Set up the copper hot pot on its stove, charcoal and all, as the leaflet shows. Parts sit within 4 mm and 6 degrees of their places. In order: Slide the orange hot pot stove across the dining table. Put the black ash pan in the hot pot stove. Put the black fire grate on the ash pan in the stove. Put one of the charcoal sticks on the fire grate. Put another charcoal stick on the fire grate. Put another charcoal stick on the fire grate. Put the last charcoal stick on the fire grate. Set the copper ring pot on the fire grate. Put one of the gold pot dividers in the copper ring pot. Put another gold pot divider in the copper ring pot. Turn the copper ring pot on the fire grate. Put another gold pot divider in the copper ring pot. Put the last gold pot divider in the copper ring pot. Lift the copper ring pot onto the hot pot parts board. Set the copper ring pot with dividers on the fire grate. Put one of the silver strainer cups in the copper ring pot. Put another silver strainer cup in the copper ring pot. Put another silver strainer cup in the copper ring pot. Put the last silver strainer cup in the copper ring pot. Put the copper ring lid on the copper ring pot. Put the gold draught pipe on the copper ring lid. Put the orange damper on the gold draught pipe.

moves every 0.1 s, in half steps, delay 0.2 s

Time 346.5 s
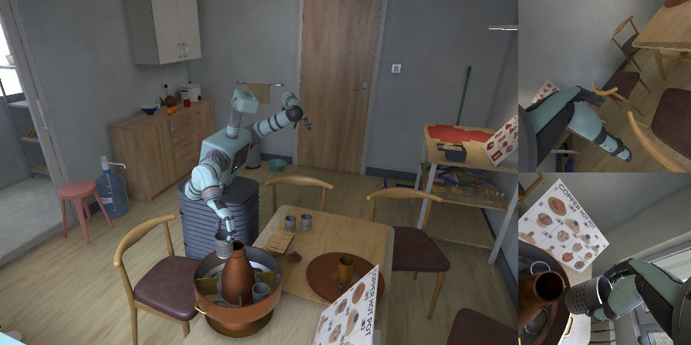C525 R467644437493595469561480423047t513509604i518568605m503569605e432642526 L562644735500600501412500547080t513510603i518411604m503410605e544605678

R485598483
R492602497
R496600502
R498592503
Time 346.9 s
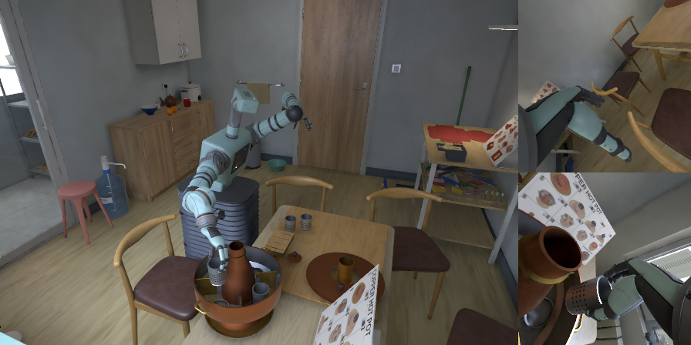C525 R464663433492595469560480422047t512509605i518567605m504568605e428654527 L562644735500600501412500547080t513510603i518411604m503410605e544605678

R499572504
R499548504
R499522504
hold
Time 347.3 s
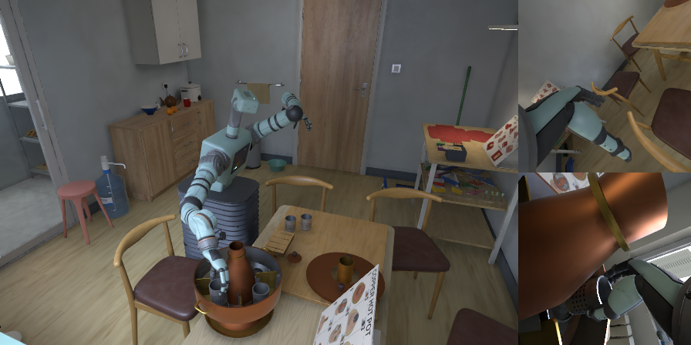C525 R464681433492595469560480422047t512509605i518567605m504568605e425664529 L562644735500600501412500547080t513510603i518411604m503410605e544605678

hold
hold
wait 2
R501494506
hold
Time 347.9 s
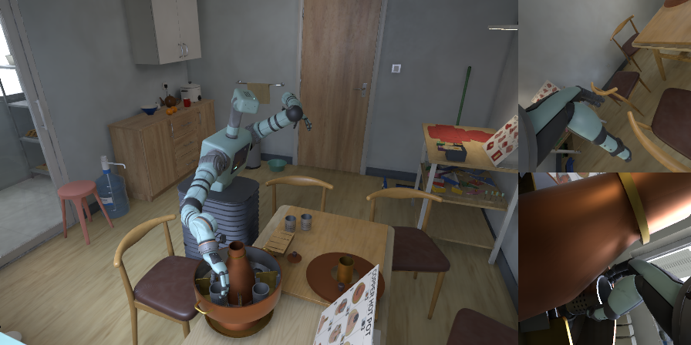C525 R464681433492595469560480422047t512509605i518567605m504568605e425664529 L562644735500600501412500547080t513510603i518411604m503410605e544605678

hold
hold
R496508502499500502500
R496520502499500504500
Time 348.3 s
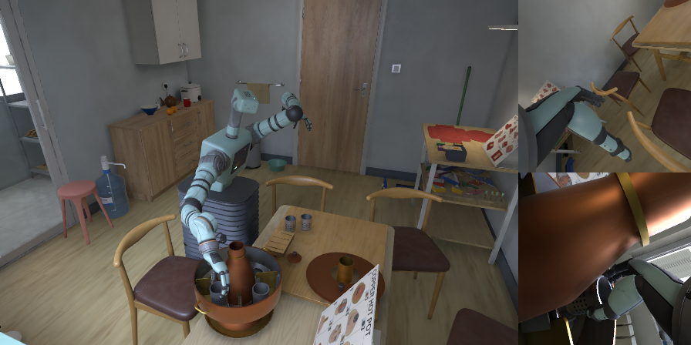C525 R464681434491595469560480422047t512509605i518567605m504568605e425665529 L562644735500600501412500547080t513510603i518411604m503410605e544605678

R498524503
R498522503
R498510503t501515498i499491499m500495499
hold
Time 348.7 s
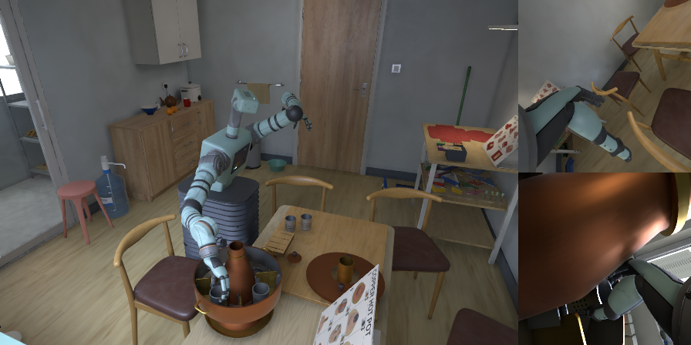C525 R463687433490594469560481422047t512509605i518567605m504568605e424667529 L562644735500600501412500547080t513510603i518411604m503410605e544605678

hold
R500498503t501511499i500493499m500496499
Rt500504500i500498500m500499500
Rt500499500i500501500m500501500
R498496503t500499500i500501500m500501500
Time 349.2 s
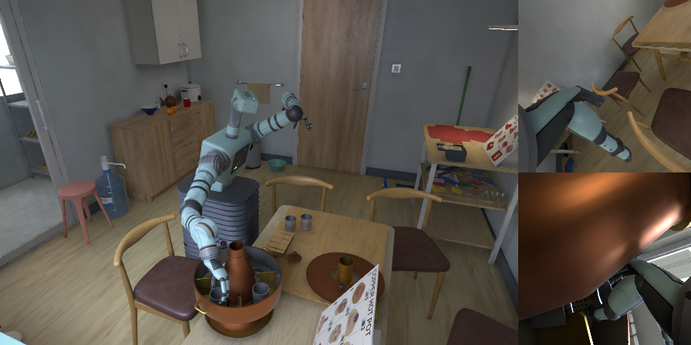C525 R464687434490594469560481422049t512507604i518569605m503570605e425667529 L562644735500600501412500547080t513510603i518411604m503410605e544605678

Rt500498500i500502500m500502500
Rt500498500i500502500m500502500
Rt500495500i500506500m500506500
Rt501492500i500509500m500509500
Rt501494500m500507500
hold
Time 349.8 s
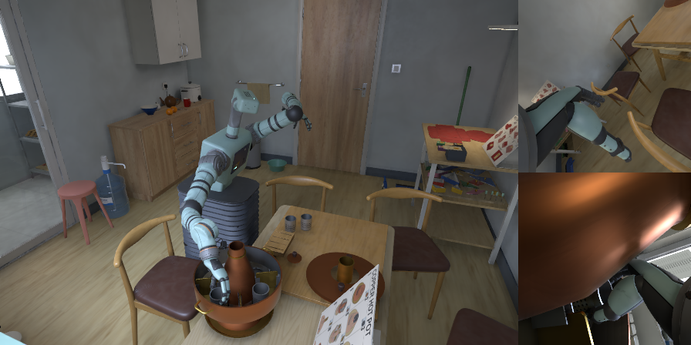C525 R463687433490594469560481422064t512501605i518577605m503577605e424667530 L562644735500600501412500547080t513510603i518411604m503410605e544605678

Rt500499500
hold
R499492502
R500472503
R499448504
R499418504
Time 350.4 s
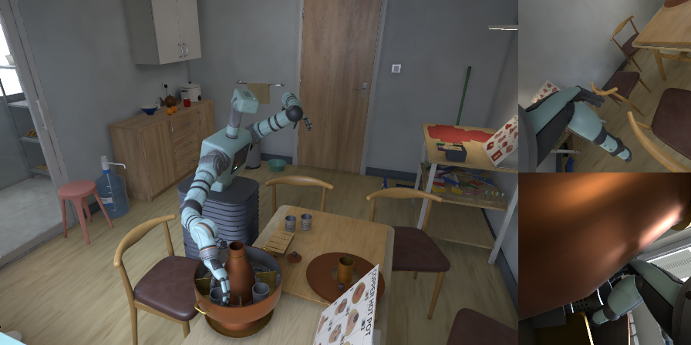C525 R463686433490594469560481422068t513499605i518579605m503579605e425666529 L562644735500600501412500547080t513510603i518411604m503410605e544605678

R499394504
R503386512
R508388522500498500500
R522402547503496500500
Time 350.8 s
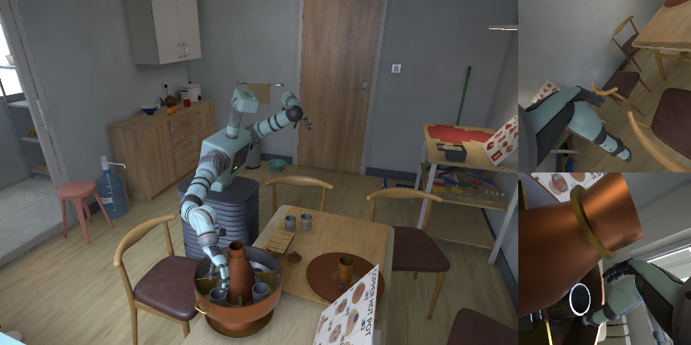C525 R464668434490594469560481422068t513499605i518579605m503579605e427655527 L562644735500600501412500547080t513510603i518411604m503410605e544605678

R532418573507496498500
R541444590507496498500
R548470601507494498500e490524503
R552494609510494497500
